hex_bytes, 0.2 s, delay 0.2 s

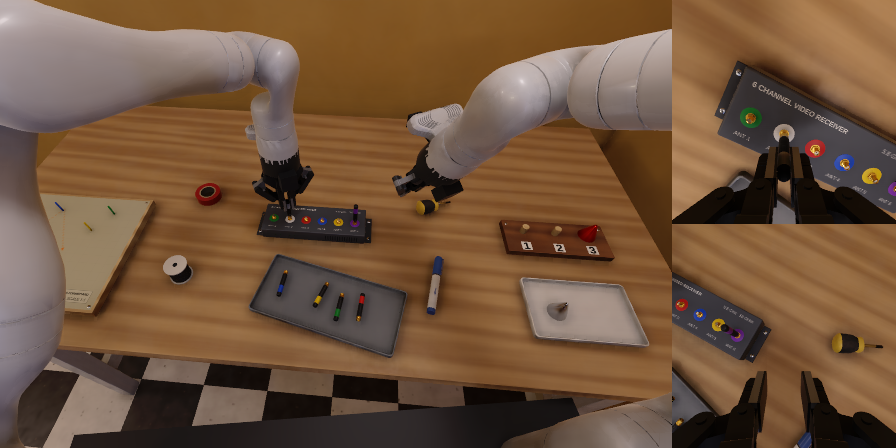R 145 477 460, -19 89 43, 92 0 40, 27. L -108 571 507, 0 100 0, 92 0 39, 9. Camera 670, 0 79 61, 100 0 0

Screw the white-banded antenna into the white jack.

800800800800800800AF3806803800805804AD7EE6
